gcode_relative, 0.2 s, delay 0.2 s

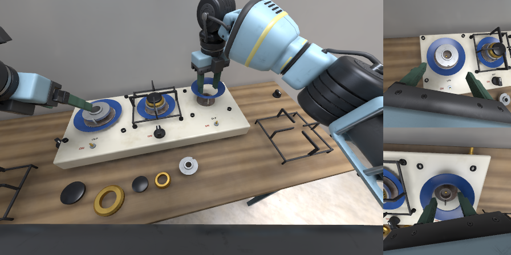R 619 -57 115, -2 0 -100, 47 -88 -1, 50. L 467 318 171, 50 -4 -87, -9 -100 -1, 96. Base. Head 0 52. Camera 201 0 420, 62 0 -79, 0 -100 0

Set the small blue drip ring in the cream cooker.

T1 G91 G1 X-0.5 Y1.0 Z-3.7 A0.0 B0.0 C0.0 S52.6
